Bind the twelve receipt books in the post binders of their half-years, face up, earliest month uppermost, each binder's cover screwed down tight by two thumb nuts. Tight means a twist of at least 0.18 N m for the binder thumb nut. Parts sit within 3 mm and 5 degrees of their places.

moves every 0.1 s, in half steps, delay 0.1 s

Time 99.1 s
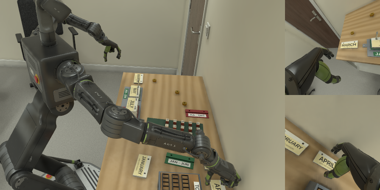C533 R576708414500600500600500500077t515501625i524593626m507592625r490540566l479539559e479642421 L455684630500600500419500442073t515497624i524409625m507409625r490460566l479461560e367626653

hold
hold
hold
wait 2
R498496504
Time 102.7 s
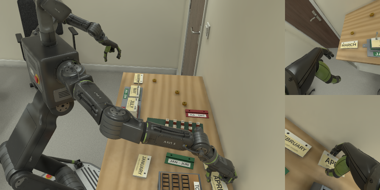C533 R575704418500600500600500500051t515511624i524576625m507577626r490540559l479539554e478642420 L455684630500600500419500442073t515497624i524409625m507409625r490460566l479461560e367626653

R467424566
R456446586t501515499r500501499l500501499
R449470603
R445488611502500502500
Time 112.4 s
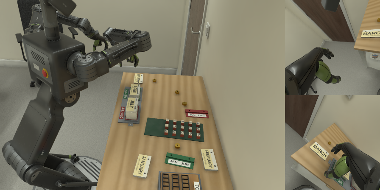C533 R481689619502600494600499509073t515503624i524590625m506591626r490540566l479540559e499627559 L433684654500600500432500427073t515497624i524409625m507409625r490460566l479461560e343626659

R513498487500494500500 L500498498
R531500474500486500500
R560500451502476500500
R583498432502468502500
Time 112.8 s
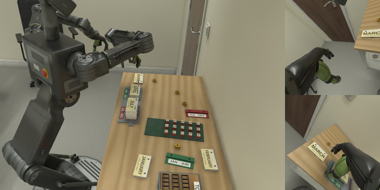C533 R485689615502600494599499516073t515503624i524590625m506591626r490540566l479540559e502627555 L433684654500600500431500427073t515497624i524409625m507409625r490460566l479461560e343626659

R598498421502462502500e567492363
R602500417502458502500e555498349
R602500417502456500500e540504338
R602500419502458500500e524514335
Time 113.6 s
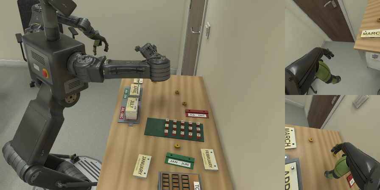C533 R528690582502600498573500569073t515503624i524590625m506591626r490540566l479540559e518630493 L433684654500600500432500427073t515497624i524409625m507409625r490460566l479461560e343626659

R602500421502458500500
R600498423502460500500
R598496425500460500500
R596500425500460500500
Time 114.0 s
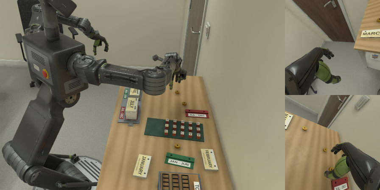C533 R550690565501600500549500587073t515503624i524590625m506591626r490540566l479540559e512634474 L433684654500600500432500427073t515497624i524409625m507409625r490460566l479461560e343626659

R594504425500460500500
R594510425500460498500
R585526434500464498500e520510543
R571544442500468500500e523514557
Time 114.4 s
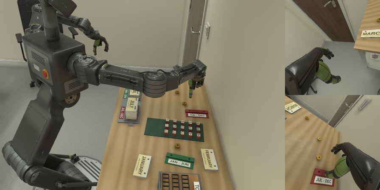C533 R571692549500600500522500598073t515503624i524590625m506591626r490540566l479540559e512637474 L434684654500600500432500427073t515497624i524409625m507409625r490460566l479461560e343626659

R550560460498478500500
R529570475498486498500
R511564487
R502548494
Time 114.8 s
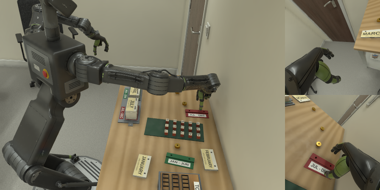C533 R580706542499600500507500600073t515503624i524590625m506591626r490540566l479540559e516642485 L434684654500600500432500427073t515497624i524409625m507409625r490460566l479461560e343626659

R498528498
hold
hold
hold
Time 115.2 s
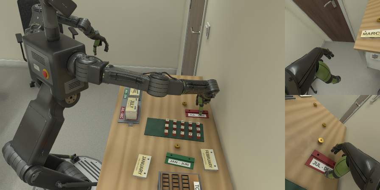C533 R581712542500600500507500600073t515503624i524590625m506591626r490540566l479540559e517645487 L433684654500600500432500427073t515497624i524409625m507409625r490460566l479461560e343626659

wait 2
R496496502
hold
R496496502
R496496500
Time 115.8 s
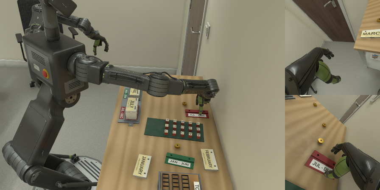C533 R580712542500600500507500600073t515503624i524590625m506591626r490540566l479540559e517645487 L434684654500600500432500427073t515497624i524409625m507409625r490460566l479461560e343626659

R496496500
hold
Ri499501500m500498499
Rt500496501i497505501m499484495
Rt500491500i494510500m498462478
Rt500487499i493512498m499459461
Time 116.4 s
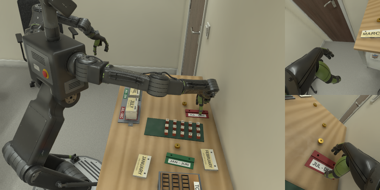C533 R580711542500600500507500600072t515500625i522594626m506580622r490540566l479540559e517645487 L434684654500600500432500427073t515497624i524409625m507409625r490460566l479461560e343626659

Rt500489498i494509497m501472460
hold
Rm501497490
Ri500501500m501499494
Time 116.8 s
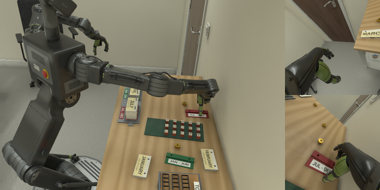C533 R580711542500600500507500600071t515488623i515605623m506544579r490540566l479540559e517645487 L434684654500600500432500427073t515497624i524409625m507409625r490460566l479461560e343626659

Rm500500496
Rt500508502i500492502
R496500500t501516501i500481498
R494502500498498500500t501516498i500483497
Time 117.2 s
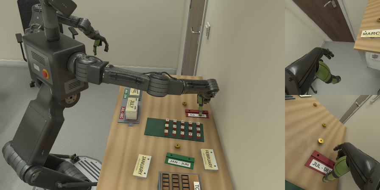C533 R580712542500600500507500600066t515492624i515601625m506543575r490540566l479540559e517645487 L434684654500600500432500427073t515497624i524409625m507409625r490460566l479461560e343626659

R492508502496498500500t500512494i500486488
R490512504494498500500t500511488i501488485
R490516504494500500500t500510485i501489488
R490516504494500500500t501512488i501490494
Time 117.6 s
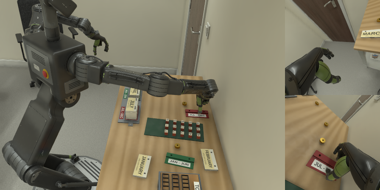C533 R579714543499600497506503600035t515511615i516578611m506543575r490540566l479540559e517646488 L434684654500600500432500427073t515497624i524409625m507409625r490460566l479461560e343626659

R490514504t501511494i500498499
R492514502496498498500t500501500i500499500m500500499
R494512500t500501499i501495499m500500498r500500499l500500499
R496512500t500502499i500497500m501500500r501500500l500499500
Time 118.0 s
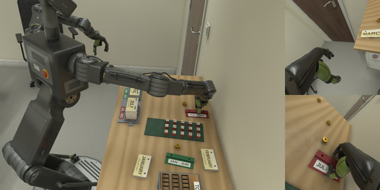C533 R578718543500600493505507600023t516520608i516573608m506543574r490540566l479540559e517647489 L434684654500600500432500427073t515497624i524409625m507409625r490460566l479461560e343626659

R498512500t501503499i500499500r500500501
R498510500t500502499i500498499m500501500r500500499
R498508500500500500500t501501500i500501500r499500500
R496506500t500502500i500498500m500500499
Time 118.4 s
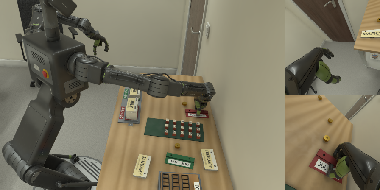C533 R578721543500600494505506600019t516522606i517569607m506544574r490540566l478539559e517648490 L434684654500600500432500427073t515497624i524409625m507409625r490460566l479461560e343626659

Rt500501500i499502501m500500501r500500501
Rt500501501
Ri499503502
hold
Rt501504501i500497502
R498504498t501505500i500496501
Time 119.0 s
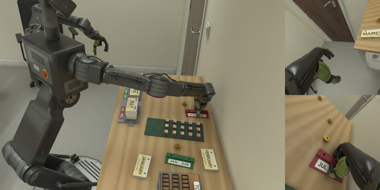C533 R578721543500600494505506600018t516524606i517569607m506544575r490540566l478539559e517649490 L433684654500600500431500427073t515497624i524409625m507409625r490460566l479461560e343626659

R498504498
Ri501495500
hold
Rt500502500i500500501
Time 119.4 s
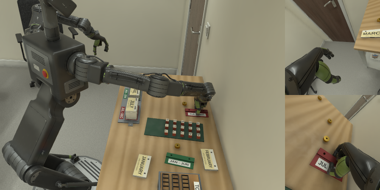C533 R578721544500600494505506600012t517528606i517566607m506544575r490540566l478539559e517649491 L433684654500600500432500427073t515497624i524409625m507409625r490460566l479461560e343626659

Rt500499500i500499500m500500499
Rt500502499i500496499m500500497r500500498l501501498
Rt501505498i501493497r500500497
Ri501493497m500500497r500500497l501501497
R498502494t501507498i501492498m500500497r500500497
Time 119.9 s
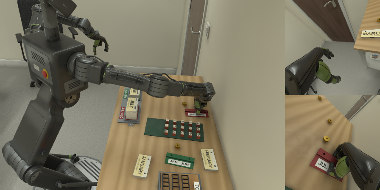C533 R578721544500600494505506600010t517529606i518565607m506544572r490540565l479539558e517649491 L433684654500600500432500427073t515497624i524409625m507409625r490460566l479461560e343626659

R498490494m500500497r500500497l500500498
R498472496m500500497r500500497l500500498e500482494
R494440500500502500500t500507497i501492496m500500497r500500497l500500498e501468484
R488412505500504500500m500500497r500500497l500501498e497456472
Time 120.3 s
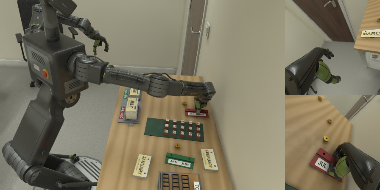C533 R578719543500600493505507600010t518529606i518564608m506544569r490540561l479540555e517647490 L434684654500600500431500427073t515497624i524409625m507409625r490460566l479461560e343626659

R472402509500508500500
R455404516500516500500m500500497r500501498l500501498
R431426527500526500500
R408448537502534500500
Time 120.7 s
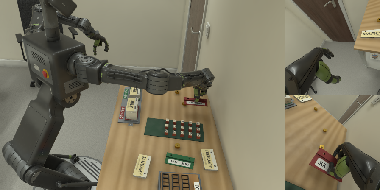C533 R573701545499600493512507599010t518529606i518564608m506544565r490540558l478541553e514638480 L433684654500600500431500427073t515497624i524409625m507409625r490460566l479461560e343626659

R390472543502540502500m500501499r500501499l500501499
R382488548502542502500
R380496548500544502500
R380498548500544502500r499501499
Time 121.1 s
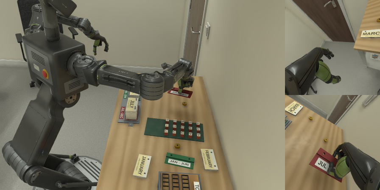C533 R552694553498600494539507592010t518529606i518564608m506545563r490542557l478542551e509636468 L433684654500600500432500427073t515497624i524409625m507409625r490460566l479461560e343626659

R380498548500544502500e511488521
R380498548500544502500e522482541
R382496546500544502500e529480563
R382500546500546502500e535474592
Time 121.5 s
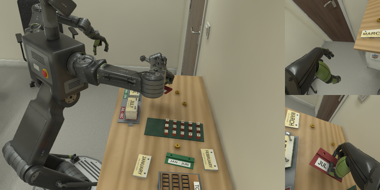C533 R527694564496600495566507575010t518529606i518564608m506545563r490542556l478542551e511634472 L433684654500600500432500427073t515497624i524409625m507409625r490460566l479461560e343626659

R384498546500546502500
R384496544500544500500
R392500541500542500500
R404504537500538502500
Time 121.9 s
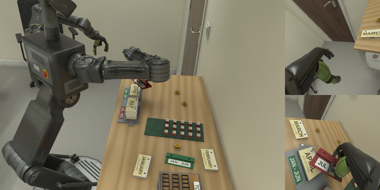C533 R502694573495600497587506550010t518529606i518564608m506545563r490542556l478542551e518629495 L433684654500600500432500427073t515497624i524409625m507409625r490460566l479461560e343626659

R427508526500528502500e494492614
R455510514500518500500e490498579
R480506505500510500500
hold
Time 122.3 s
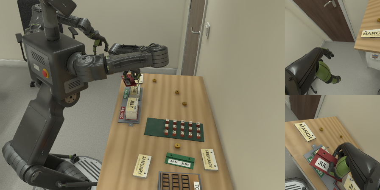C533 R487695580495600498595505530010t518529606i518564608m506545563r490542556l478542551e517628520 L433684654500600500432500427073t515497624i524409625m507409625r490460566l479461560e343626659

hold
hold
hold
hold
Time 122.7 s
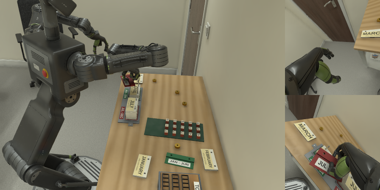C533 R486696580494600498596506529010t518529606i518564608m506545563r490542556l478542551e517628522 L433684654500600500432500427073t515497624i524409625m507409625r490460566l479461560e343626659

R500500498
hold
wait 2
B499499497
B497497485
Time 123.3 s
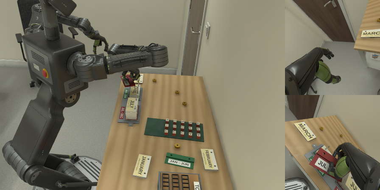C533 R486696580494600498596506529010t518529606i518564608m506545563r490542556l478542551e517628521 L433684654500600500431500427073t515497624i524409625m507409625r490460566l479461560e343626659

R500498496 B495494468
B492491452
B489489440
B488488434
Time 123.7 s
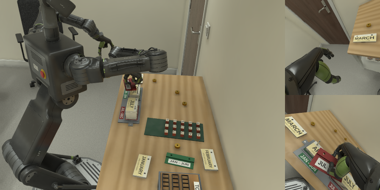C533 R490696566494600499598506519010t518529606i518564608m506545563r490542556l478542551e516628508 L446684646500600499424500435073t515497624i524409625m507409625r490460566l479461560e353626659

B488488434
R498498500 B489488440
B491490450
B494494464
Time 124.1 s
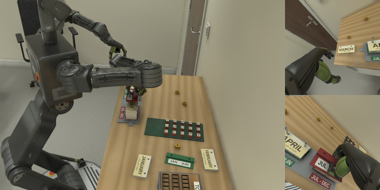C533 R494696540494600500600506500010t518529606i518564608m506545563r490542556l478542551e508628478 L465684626500600500413500450073t515497624i524409625m507409625r490460566l479461560e377626657

B497497482
hold
hold
hold
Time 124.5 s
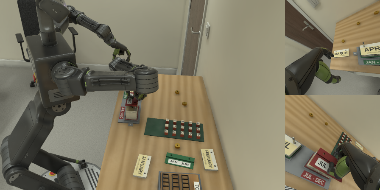C533 R495696533494600501600506495010t518529606i518564608m506545563r490542556l478542551e504629467 L469684621500600500411500454073t515497624i524409625m507409625r490460566l479461560e386626656

hold
hold
R498502496500498500500
R500508498t499507497i502491495r500501499
